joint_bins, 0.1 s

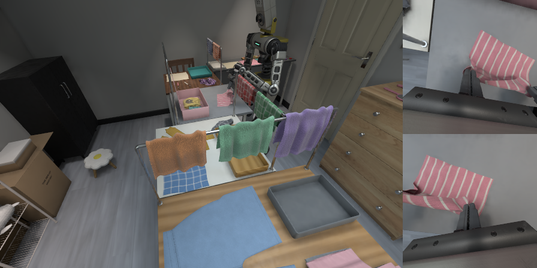R joints 0 9 -45 123 -9 -94 26, 334 -38 865, 44 9 -89, 30 -95 6, 2. L joints 7 24 -29 129 17 -106 37, 357 162 899, 30 -1 -95, -3 -100 0, 1. Torso joints 486. Base. Camera 885 1452 1583, -12 -76 -64, -98 21 -6

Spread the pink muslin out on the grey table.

129 129 127 126 127 128 136 8 132 127 127 123 128 132 125 0 128 128 128 128
